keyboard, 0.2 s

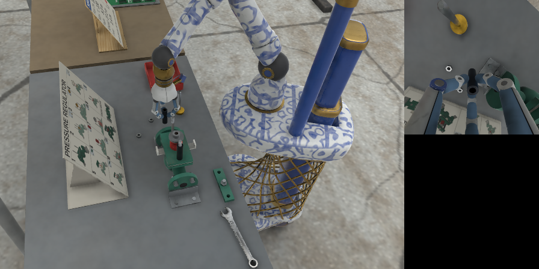R -75 969 934, 0 100 0, 28 0 -96, 15, tips 0 -14 146, 14 8 146, -13 8 146. Base. Camera 1063, 5 76 65, 100 -7 0

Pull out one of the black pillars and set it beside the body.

> f27 w1 x15
